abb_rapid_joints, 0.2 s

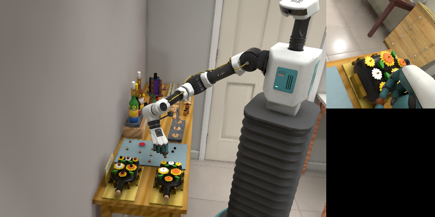R joints -2 55 85 90 -71 -71, 366 -454 85, 0 0 -100, 50 86 0, 3, tips 18 34 106, 18 58 108, 6 44 63, -10 42 56, -22 42 51. Torso joints 426. Base. Camera 1440 233 977, -75 -48 -45, -55 83 4
MoveAbsJ [-1.8,54.9,85.4,89.6,-70.6,-71.1], vmax, fine, tool0;
g_MoveTo 2.7;
Set_thumb [17.8,33.7,106.1];
Set_index [18.5,58.3,107.7];
Set_middle [6.3,44.4,62.9];
Set_ring [-10.4,42.2,56.2];
Set_little [-21.9,41.9,51.0];
Set_torso [425.7];
Set_base [0.0,0.0,0.0];

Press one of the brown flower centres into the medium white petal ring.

MoveAbsJ [6.2,47.3,85.4,80.3,-76.6,-66.5], vmax, fine, tool0;
g_MoveTo 0.0;
Set_thumb [17.9,37.1,104.4];
Set_index [19.0,54.2,105.6];
Set_middle [6.3,44.6,62.9];
Set_ring [-10.2,42.0,56.4];
Set_little [-21.2,41.1,51.4];
Set_base [-0.1,0.0,0.0];
